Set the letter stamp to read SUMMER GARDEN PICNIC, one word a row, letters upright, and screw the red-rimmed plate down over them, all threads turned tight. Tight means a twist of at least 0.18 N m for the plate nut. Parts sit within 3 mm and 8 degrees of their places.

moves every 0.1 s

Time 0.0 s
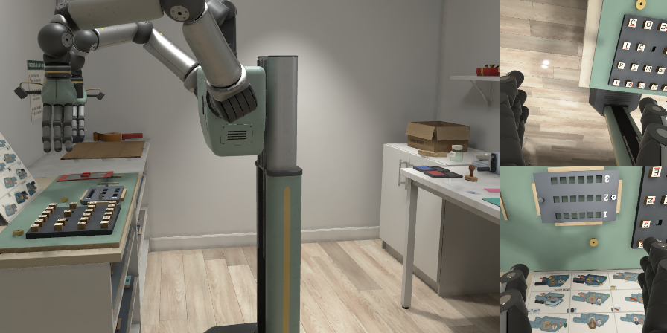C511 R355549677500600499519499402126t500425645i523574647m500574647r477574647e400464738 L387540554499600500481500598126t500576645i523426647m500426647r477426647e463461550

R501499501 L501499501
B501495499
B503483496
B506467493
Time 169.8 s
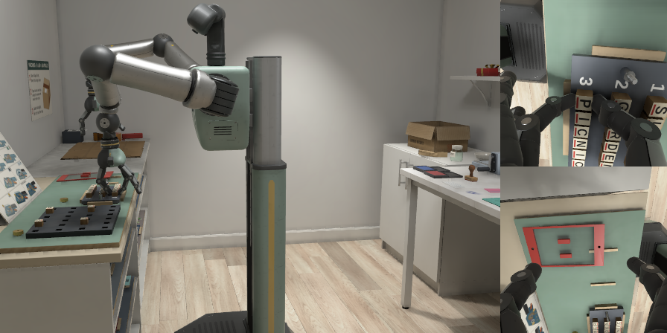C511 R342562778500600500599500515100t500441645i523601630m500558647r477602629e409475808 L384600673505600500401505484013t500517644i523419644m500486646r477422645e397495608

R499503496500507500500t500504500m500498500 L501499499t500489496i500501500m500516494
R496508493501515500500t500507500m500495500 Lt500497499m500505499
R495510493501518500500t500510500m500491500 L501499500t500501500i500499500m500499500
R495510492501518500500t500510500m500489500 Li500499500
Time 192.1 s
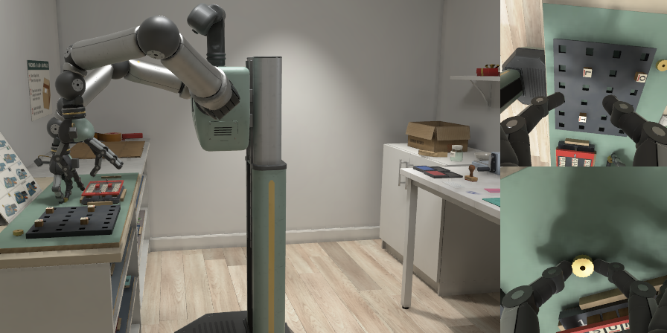C511 R343604668500600500511500599021t500478645i523601630m500517647r477597634e378496726 L384567593505600501401505484044t500531645i523397629m500470646r477398629e446481564

R501496501t500514494i500494505r500496503
R501489501t500515494i500494505m500479491r500495504
R501479501i500494505r500495504
R501469502t500514495i500493505m500478491r500495503
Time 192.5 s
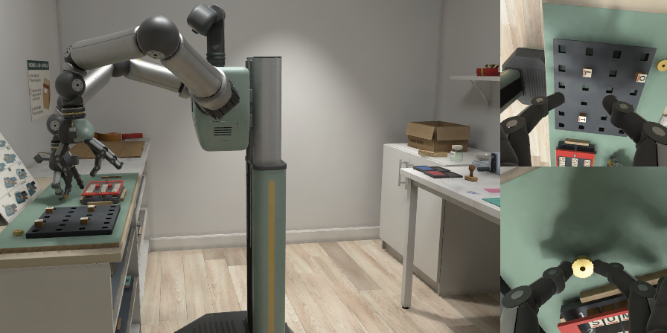C511 R343600668500600500511500599019t500480644i523594636m500516646r477592638e379493727 L384567593505600501401505484044t500531645i523397629m500470646r477398629e446481564

R506466509500496499500i500493504
R515469522500489499500i500496503r500497502
R523478534500485500500i500495503r500495503
R527488541499483500500i500495503
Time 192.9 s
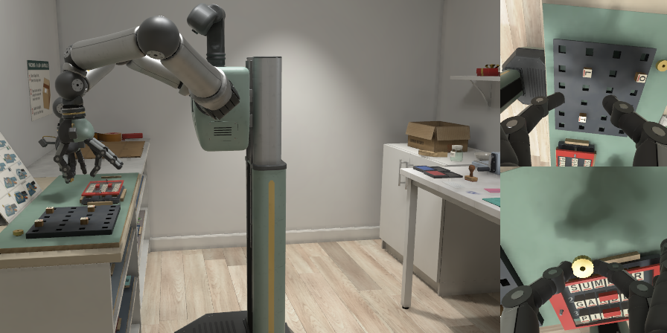C511 R349587676500600500498500600019t500480644i523588640m500516646r477588641e381482738 L384567593505600501401505484044t500531645i523397629m500470646r477398629e446481564

R529496543500483500500i500498501r500497502
R528500541500484500500i500498501r500498501
R526500537500485499500
R524500534500487499500
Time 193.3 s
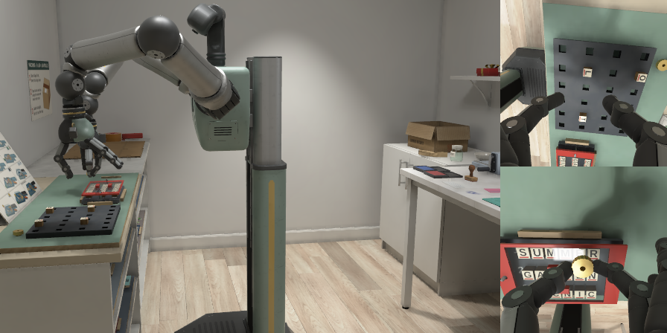C511 R361587693500600499473501596019t500480644i523584642m500516646r477584643e383475755 L384567593505600501401505484044t500531645i523397629m500470646r477398629e446481564

R520499529500489500500i500498501r500499500
R517500526501490500500e502501524
R514500521501492499500i500498501r500498501e500505520
R511500515500495499500i500498501r500497501
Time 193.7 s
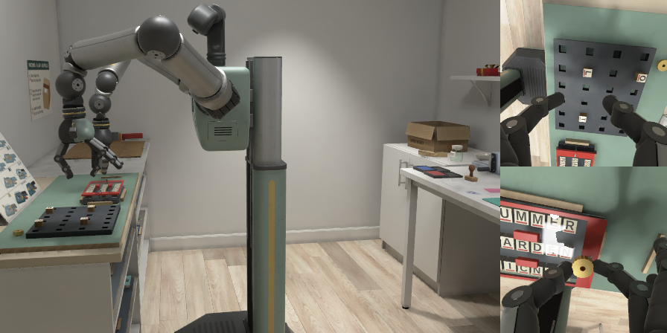C511 R368587704500600500459500591019t500480644i523583643m500516646r477582643e385475766 L384567593505600501401505484044t500531645i523397629m500470646r477398629e447481563

R506499509500486500500
R503499505500467500500e501499502
R501499502500454500500i500499500r500498501e498504501
R501499501500450500500
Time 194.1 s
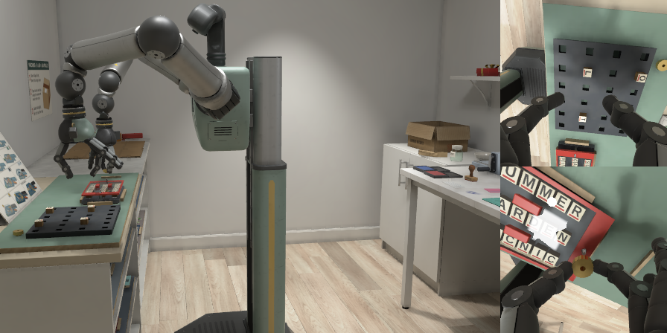C511 R370587706500600500425500566019t500480644i523581644m500516646r477579644e386475769 L384567593505600501401505484044t500531645i523397629m500470646r477398629e446481564

R501500501500449500500
R501499501500449500500i500497501
R501499501500461500500
R501499500500481500500
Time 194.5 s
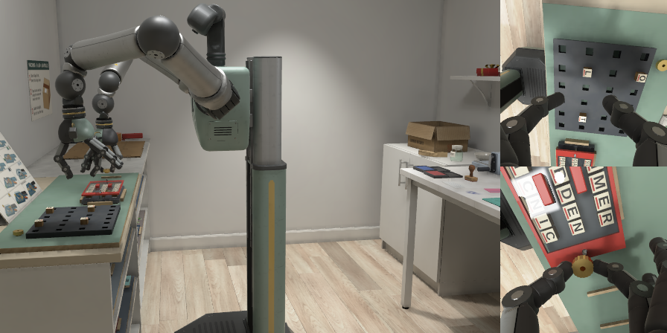C511 R370587707500600500400500503019t500480644i523579645m500516646r477578645e387473768 L384567593505600501401505484044t500531645i523397629m500470646r477398629e446481564

R501500501500495500500
hold
hold
Ri500509495r500509495
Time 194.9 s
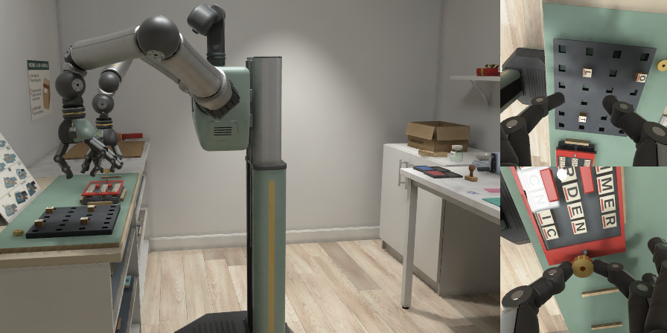C511 R370587707500600500400500498019t500480644i523578645m500516646r477578645e387472767 L384567593505600501401505484044t500531645i523397629m500470646r477398629e446481564

hold
Ri500509495r500509495
Ri500509495r500509495
Ri500509495r500509494
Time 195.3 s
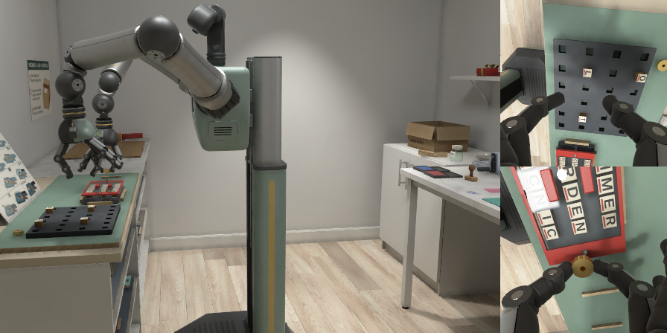C511 R370587707500600500400500498019t500480644i523590639m500516646r477590639e387472767 L384567593505600501401505484044t500531645i523397629m500470646r477398629e446481564

Ri500508494r500508494
Ri500508494r500508494
Ri500508494r500508494
hold
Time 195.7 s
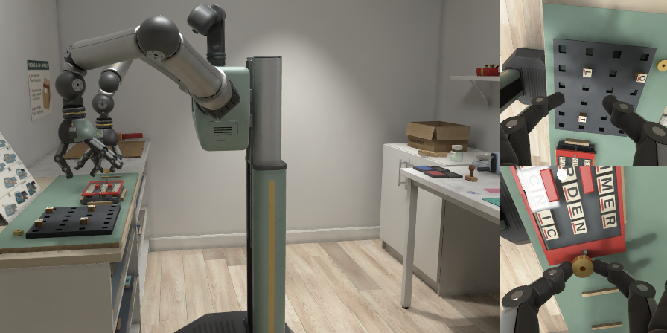C511 R370587707500600500400500498019t500480644i523600631m500516646r477599632e387472767 L384567593505600501401505484044t500531645i523397629m500470646r477398629e446481564

hold
R500500500
R499502500
R499504501
R500505501
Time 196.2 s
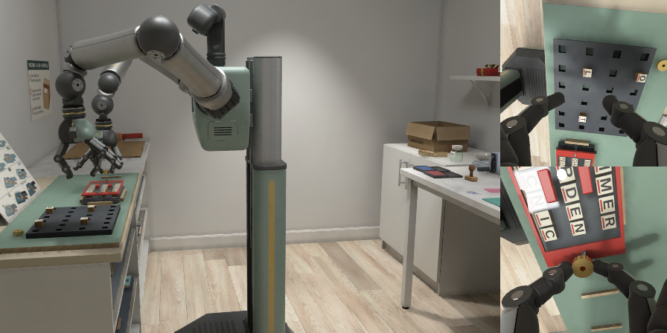C511 R369588706500600500400500498019t500480644i523602630m500516646r477601630e386473767 L384567593505600501401505484044t500531645i523397629m500470646r477398629e446481564

R501505501
R501505501
R501505501
R501504501
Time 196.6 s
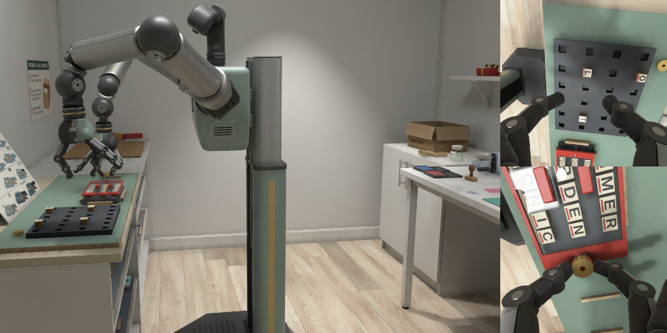C511 R369591706500600500400500498019t500480644i523602630m500516646r477601630e385475766 L384567593505600501401505484044t500531645i523397629m500470646r477398629e446481564

R501503501
R501503501
R501503501
R500502501
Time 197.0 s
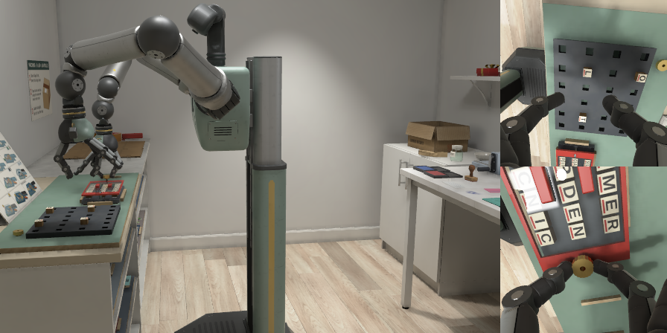C511 R369593706500600500400500498019t500480644i523602630m500516646r477601630e384476766 L384567593505600501401505484044t500531645i523397629m500470646r477398629e446481563

R500502501
R501503501
R502503501
hold
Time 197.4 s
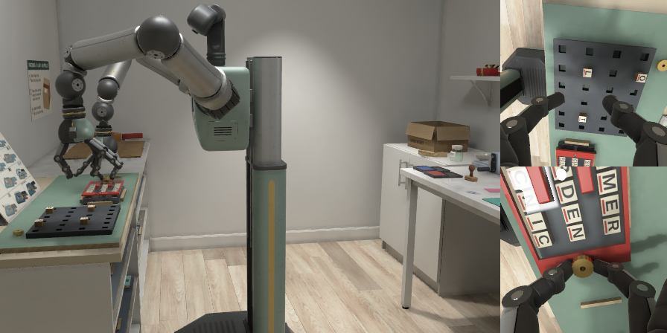C511 R369594706500600500400500498019t500480644i523602630m500516646r477601630e384477766 L384567593505600501401505484044t500531645i523397629m500470646r477398629e446481563

hold
R501500501500522500500e498503499
R501500501500545500500
R501500501500553500500
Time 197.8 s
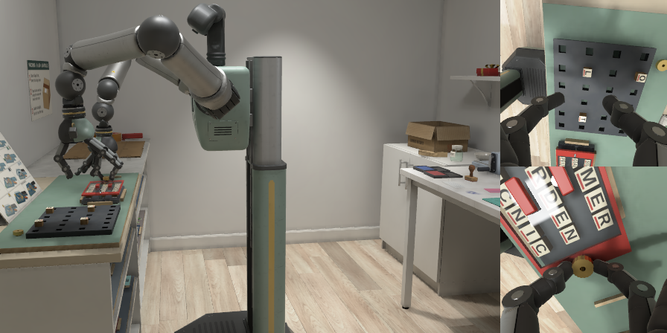C511 R369594706500600500405500531019t500480644i523602630m500516646r477601630e383478766 L384567593505600501401505484044t500531645i523397629m500470646r477398629e446480563

R501500501500554500500
R501500500500554500500
R501499500500554501500e496510504
R501500501500555501500
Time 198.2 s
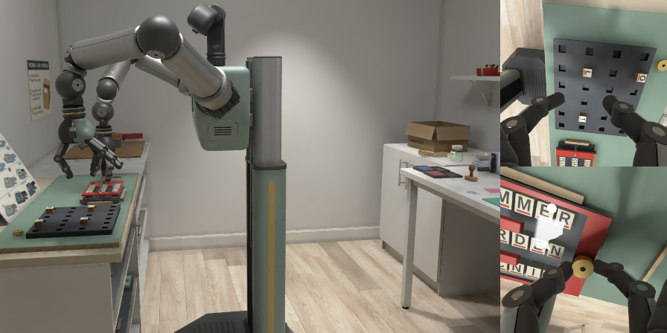C511 R369594706500600500456500590019t500480644i523602630m500516646r477601630e381483769 L384567593505600501401505484044t500531645i523397629m500470646r477398629e446481563

R500500501499554500500e498507504
R500499500499554500500
R500499500500555500500
R500500501500554500500
